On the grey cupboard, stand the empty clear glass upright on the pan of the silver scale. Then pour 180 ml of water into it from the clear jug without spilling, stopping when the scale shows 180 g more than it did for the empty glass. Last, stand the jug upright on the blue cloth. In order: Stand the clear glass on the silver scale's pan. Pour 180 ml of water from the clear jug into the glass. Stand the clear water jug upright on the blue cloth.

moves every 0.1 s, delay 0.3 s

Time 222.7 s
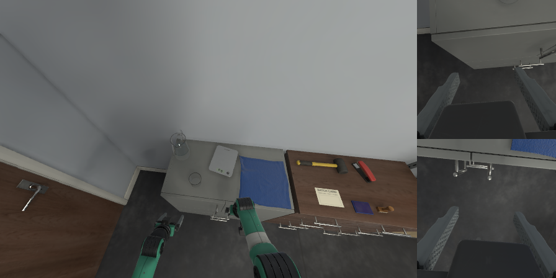C557 R534715272500600500599500488080e538611229 L454714271506588548599500488080e443633188 E507556

hold
R509499513506502497500 L489493511505494500500
R523498532516504492500 L472482529513486500496
R537492554527506488500 L453466547522477499500
R546483570536507485500 L438452559530471498497
R548469580544506485500 L428438563536470497500
R545453585550504486500 L423426562540471497496
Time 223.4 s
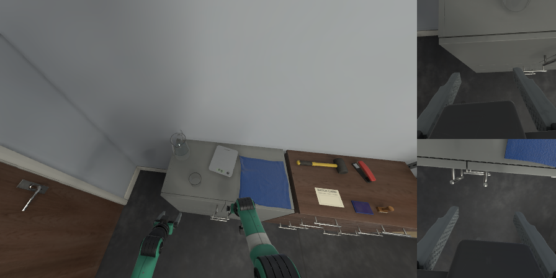C557 R537715277504600508599497485080e538612228 L450712275503585553600500495076e443633188 E507556

R533437582553500490500 L422414555543476498500
R518422576555495494500 L422404547545481500497
R500411563554490499500 L421394535547485504500
R485401548554485503500 L419386522548488508496
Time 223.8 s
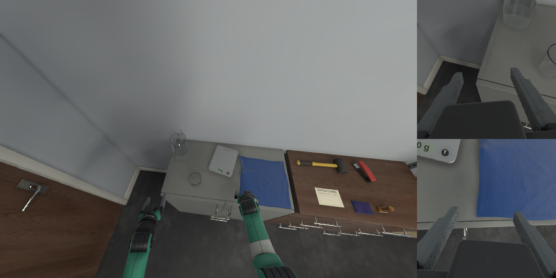C557 R551706300520586547597491476080e540617222 L429694294485562577597494524069e443633189 E507556

R477402530549483504500 L426391508544490510500
R475410513542483504500 L438403496538493510500
R476419501535484503500 L450417487532495510500
R478425494531485502500 L458425483529497509496
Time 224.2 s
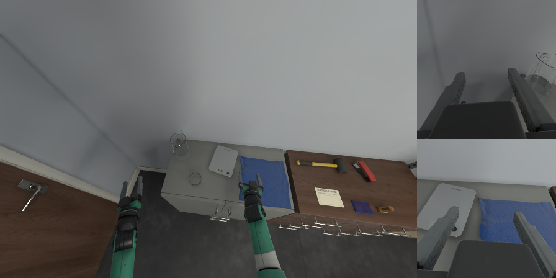C557 R552681319514548586599501483080e542623212 L407664305471520593593482533062e442633191 E507556

R471416482533481501500 L465422478531501508500
R461403467538476500500 L473416471534507507496
R445403447537468497500 L485419465532516506500
R430415429533461492500 L499429462527524505497
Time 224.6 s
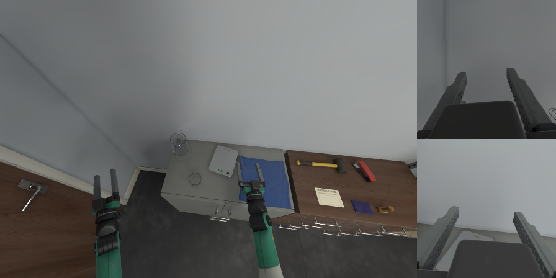C557 R545657321498514599600507501080e543628203 L392639302466485593593480531058e441633193 E507556

R420442415522457487500 L512449463518532504500
R417471406511455482500 L522469465508536502496
R423501403499456478500 L526492466497538500500
R434524404489459475500 L527510467487538497497
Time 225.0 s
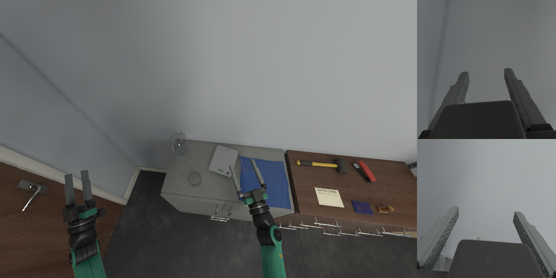C557 R529630307468480593595498532080e544631191 L387615293481455587597479510051e438632194 E507556

R451543408480466473500 L524526467479535494500
R468555412473473472500 L521537466472532491500
R486560419469481472500 L517544464468528488500
R500560425467487472500 L513548462465524486496
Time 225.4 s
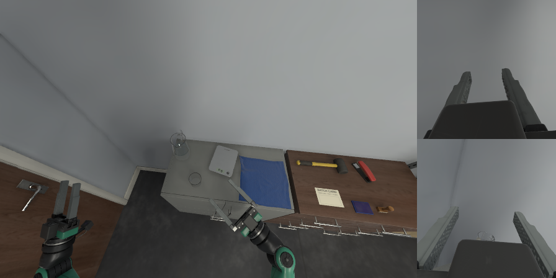C557 R506628279429490569570480569080e543633177 L394611283514455588594478474044e435632194 E507556

R511555433467493474500 L509547462465519485500
R519549441469498476500 L506544463467515485500
R518535457476501482500 L504533471474510488500
R513521474
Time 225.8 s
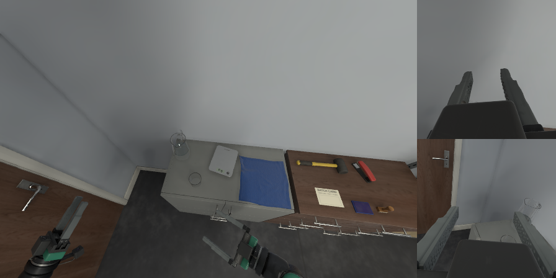C557 R501645255419530550549487586080e540632166 L399624272537481591580457459040e431632193 E507556

hold
R502504495
L500501499
R500501499
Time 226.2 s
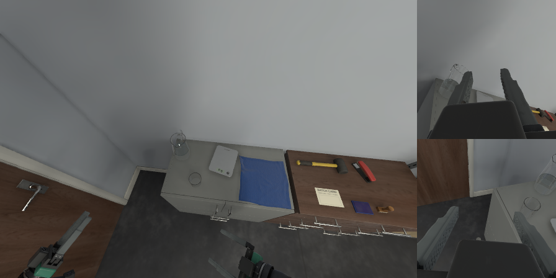C557 R506655242427555540548499588080e538631160 L400633263545499589570438464040e429631192 E507556

hold
B502503497
B505510490
B510518480
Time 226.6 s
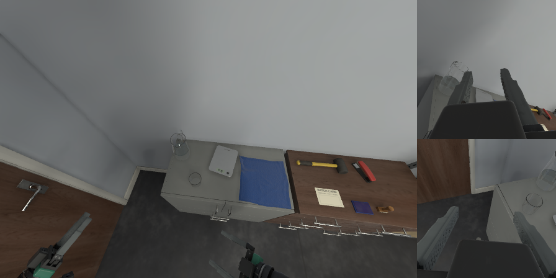C557 R506656241427556540548500588080e538631159 L400634263545500589569437465040e429631192 E507556

B516527470
B521535461
B525542453
L500500500 B529548446
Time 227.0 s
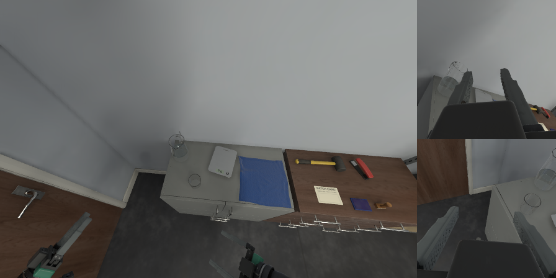C556 R508661243428556541549500587080e540636160 L402639266547500588569437464040e431636193 E507556

B533553440
B536557436
B538560432
B539563429
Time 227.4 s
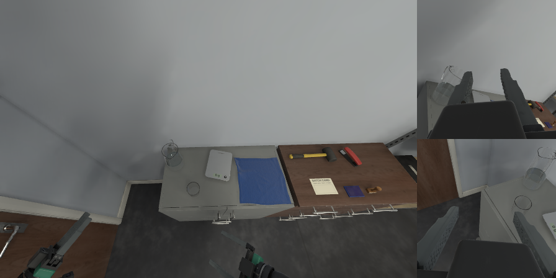C556 R508655246428556541549500587080e542631163 L403633270547500588569437464040e432631195 E507556

B540564428
B540563428
B539562430
B538559432
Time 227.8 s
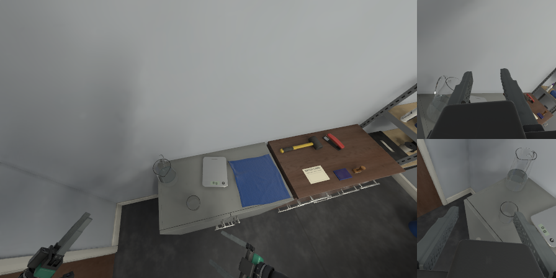C556 R508655243428556541549500587080e542630160 L402633267547500588569437464040e433631191 E507556

B535556436
B532552441
B528547448
B524540456
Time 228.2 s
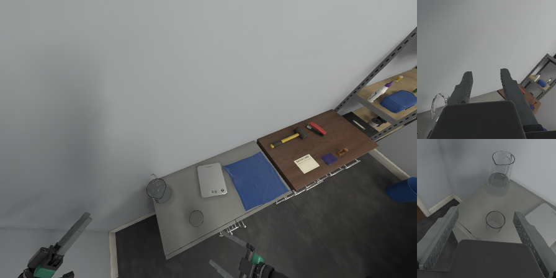C556 R509657247428556540549500587080e544632164 L404635270546500589569437464040e434632195 E507556

B519532464
B514524472
B509517481
B505508491
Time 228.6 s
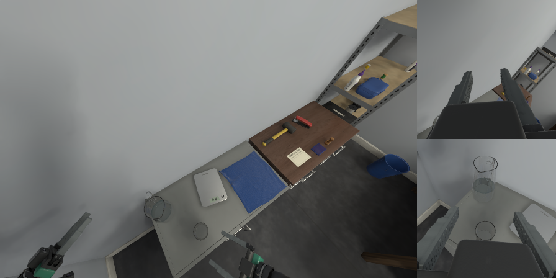C556 R508657242428556540548500588080e541632159 L402635264546500589569437464040e432632190 E507556

hold
hold
hold
hold
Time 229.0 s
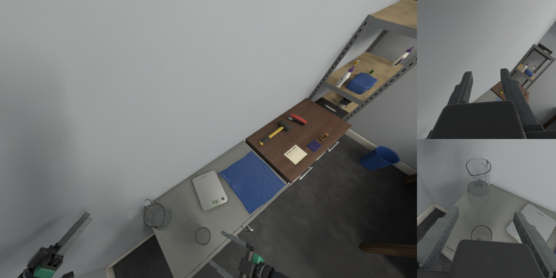C556 R508661245427556540548500588080e540636163 L402639267545500589569437465040e431637195 E507556

hold
E505505
E523522
E545542
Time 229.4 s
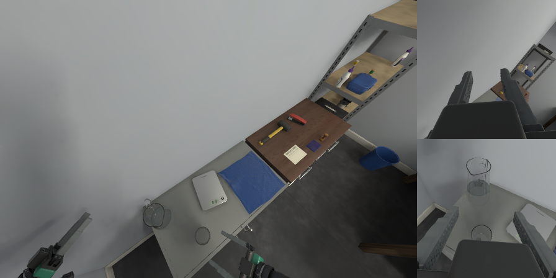C556 R508661245427556540548500588080e540636163 L402639266545500589569437465040e430637195 E507556

E556553
E547544
hold
hold
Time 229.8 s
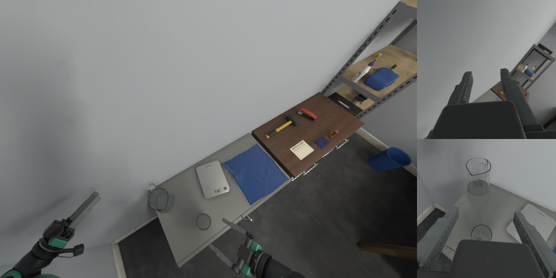C560 R504654246430556544553500585080e532629162 L400632274551500586567437461040e424630201 E513562

hold
hold
hold
hold
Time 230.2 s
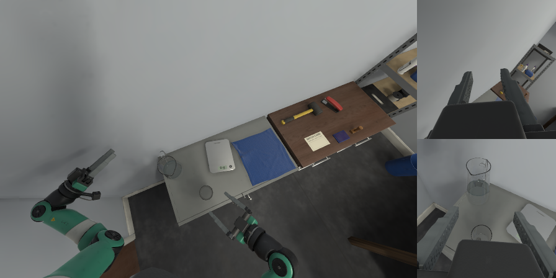C568 R512653247437556554565500576080e526628160 L413631290563500578560437451040e426628214 E520569

hold
R500502500 L500502500
R500505500e500505500 L500505500e500505500
R500510500e500510500 L500510500e500510500
